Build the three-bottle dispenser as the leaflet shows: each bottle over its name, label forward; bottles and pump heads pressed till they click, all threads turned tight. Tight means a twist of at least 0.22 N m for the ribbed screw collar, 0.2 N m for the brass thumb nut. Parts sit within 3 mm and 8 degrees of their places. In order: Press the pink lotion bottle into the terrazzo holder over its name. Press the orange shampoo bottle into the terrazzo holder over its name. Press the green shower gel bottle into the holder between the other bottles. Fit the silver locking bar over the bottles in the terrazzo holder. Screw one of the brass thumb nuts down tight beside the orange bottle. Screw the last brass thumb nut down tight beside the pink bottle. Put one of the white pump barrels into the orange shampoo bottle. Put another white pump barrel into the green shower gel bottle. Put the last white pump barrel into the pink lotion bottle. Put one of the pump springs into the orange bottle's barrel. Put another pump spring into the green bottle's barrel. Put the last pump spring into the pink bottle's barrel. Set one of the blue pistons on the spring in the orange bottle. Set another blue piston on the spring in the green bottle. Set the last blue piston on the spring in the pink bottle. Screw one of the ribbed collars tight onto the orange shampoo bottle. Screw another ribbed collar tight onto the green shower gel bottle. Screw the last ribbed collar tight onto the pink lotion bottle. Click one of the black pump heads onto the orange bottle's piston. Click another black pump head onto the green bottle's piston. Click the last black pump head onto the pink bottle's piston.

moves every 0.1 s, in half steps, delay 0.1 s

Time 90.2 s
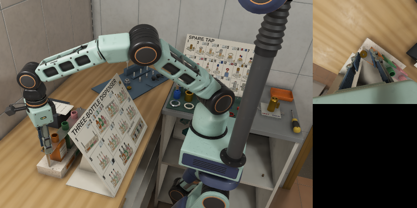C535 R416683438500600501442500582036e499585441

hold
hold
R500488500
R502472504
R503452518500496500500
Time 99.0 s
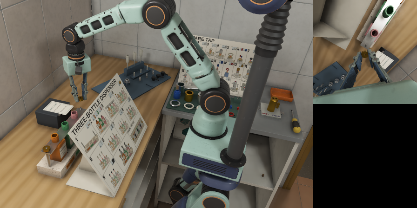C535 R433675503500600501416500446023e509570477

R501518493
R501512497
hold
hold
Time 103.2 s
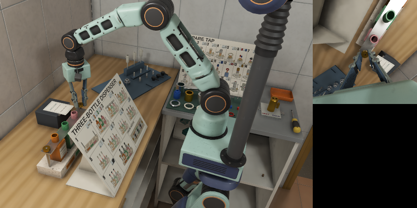C535 R433680502500600500416501446023e508572477

hold
R503502497
hold
R502502499
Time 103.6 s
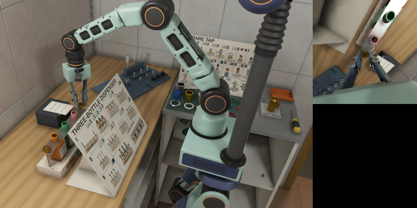C535 R433680501500600500416500447023e508571477

R503502501
R503502503
R502502504
hold
R497502503
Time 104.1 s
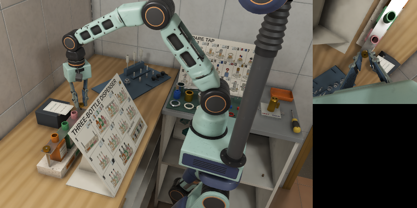C535 R433680501500600500416500446023e508571477

R497504503
hold
R498506501
hold
R498508501
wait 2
R499506503
R497504503
hold
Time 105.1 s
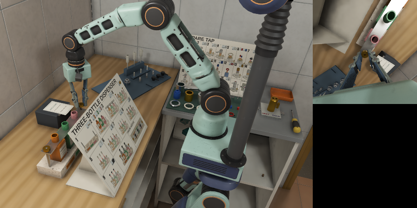C535 R433680501500600500416500446023e508572477

R496502502501500502500
R496502500
hold
R497502497
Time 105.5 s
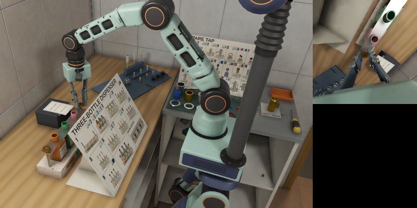C535 R433680502500600500416500446023e508572477

R498502496
R500502496
hold
R503502497
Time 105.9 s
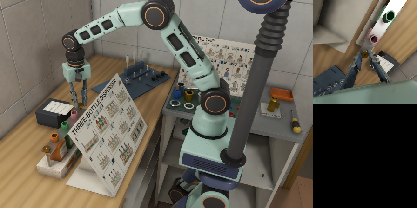C535 R433680501500600500416500446023e508571476

R504502498
R504502500
hold
R502500506
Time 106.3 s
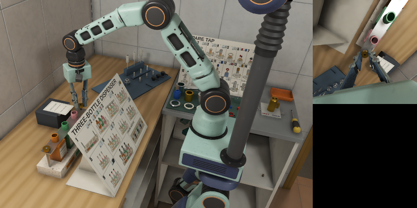C535 R433680501499600500416500446023e509571476

hold
R501500508
hold
R499500509
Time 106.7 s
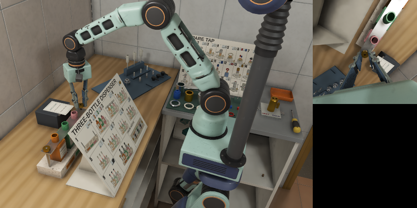C535 R433680501500600500416499446023e509571477

R499500507
R499502507
R500504504
R500504504
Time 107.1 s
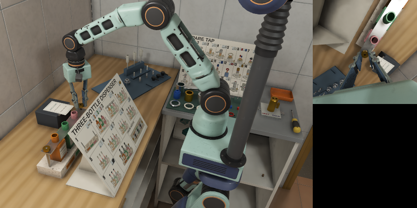C535 R433680501500600500416500446023e508571477

hold
hold
R500506504
R500510504
R500512504
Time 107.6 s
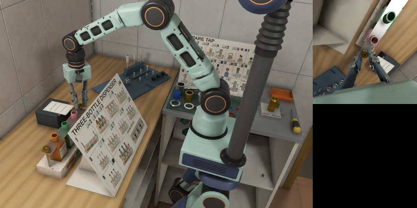C535 R433681501500600500416500446023e508572477

R500510504502508499500
R501506506502546499500
R500504504502586499500
R500504504502606499500
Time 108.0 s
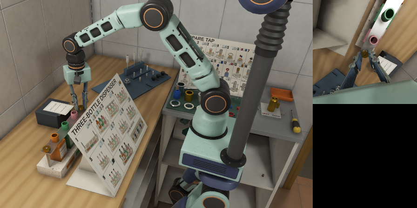C535 R433683501500600500409500459023e507572476

R500504504502610499500
R500504504502612499500
R501504506502612499500
R499504507502610499500
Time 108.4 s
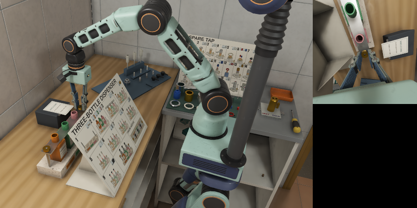C535 R433683501500600500412500547023e505574468

R499504507501610497500
R501504506501610497500
R501504506502610499500
R501504506502610499500
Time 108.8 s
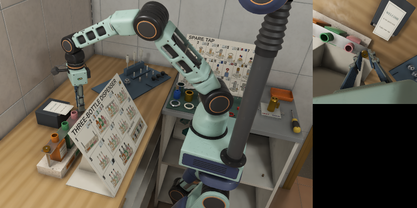C535 R433683501501600500465501594023e503575464

R501504506502602499500
R501504506502564499500
R501504506502524499500
hold
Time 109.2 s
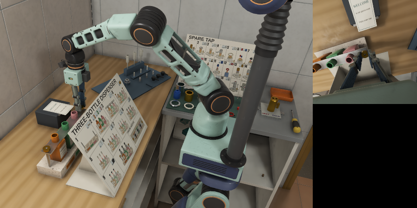C535 R433683501501600499531500595023e501578459

hold
R501504506502500499510
R501504506502500499506
hold
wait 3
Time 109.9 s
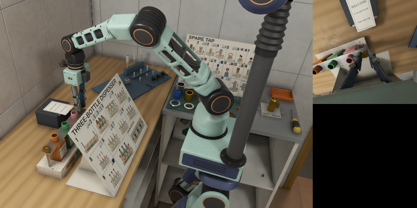C535 R433683501501600499533500594024e501578459

R498500501
R497502497
R499502492501500502500
R512502488501492502500
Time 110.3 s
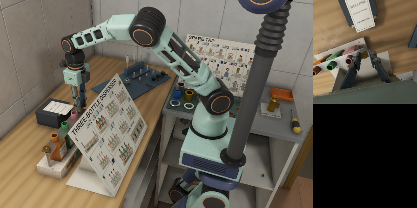C535 R433683501501600500534500594029e500578459

R525500492500484500500
R522500506500482500500
R510500518500482500500
R490500517500482500500
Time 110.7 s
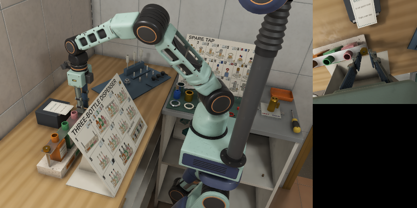C535 R437684501500600500523500597030e504575459

R475500517500482500500
R463500516500482500500
R462500514503484501500
R477500501503484501500
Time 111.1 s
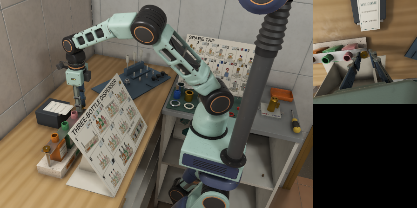C535 R431684502501600499509501600030e500579462

R492500491503482501500
R513500490501482502500
R528500495500482500500
R536498502500482500500
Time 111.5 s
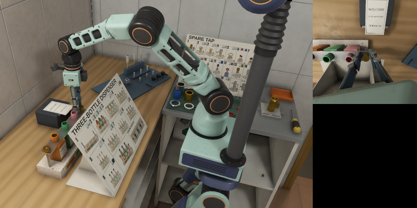C535 R430684501500600500497500600029e501578461

R533500506500482500500
R519500514500482500500
R500500520500482500500
R481500512499482498500
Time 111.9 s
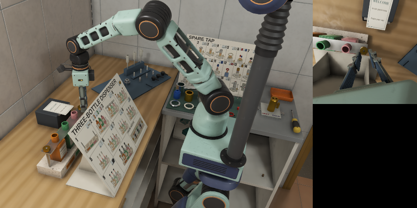C535 R437684502500600500481500598030e504574463

R467500505502482499500
R459500500503482501500
R464500496501482502500
R479500492502484504500
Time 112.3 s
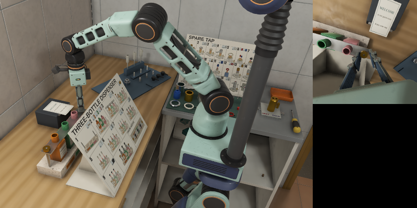C535 R432684501502600499469501595030e501577464

R497500488502484504500
R516500496503482501500
R527500506501482502500
R530498515501482502500
